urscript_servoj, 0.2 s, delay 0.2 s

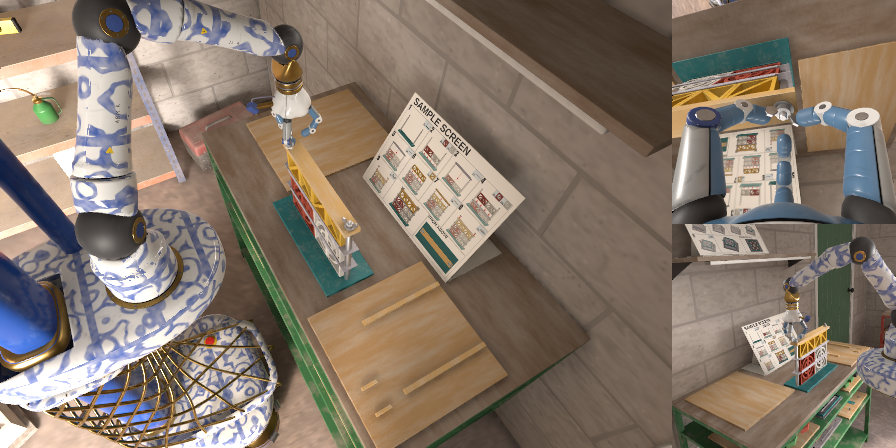R joints -57 34 -49 98 28 61 -50, 497 171 250, 0 -1 -100, 65 76 -1, 32, tips 0 -24 132, 19 13 132, -21 12 133. Torso joints 584. Base. Camera 201 -577 992, 28 51 -81, 88 -48 0
servoj([-1.0003, 0.6004, -0.8546, 1.7069, 0.4940, 1.0683, -0.8759])
rq_move(198)
set_thumb([0.000, -0.024, 0.132])
set_index([0.019, 0.013, 0.132])
set_middle([-0.021, 0.012, 0.133])
set_torso([0.584])
set_base([0.000, 0.000, 0.0000])

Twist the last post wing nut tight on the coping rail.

servoj([-1.0165, 0.4668, -0.8370, 1.7646, 0.3762, 1.0591, -1.1737])
rq_move(99)
set_thumb([0.000, -0.056, 0.147])
set_index([0.045, 0.027, 0.147])
set_middle([-0.045, 0.026, 0.146])
set_base([0.000, 0.000, -0.0002])
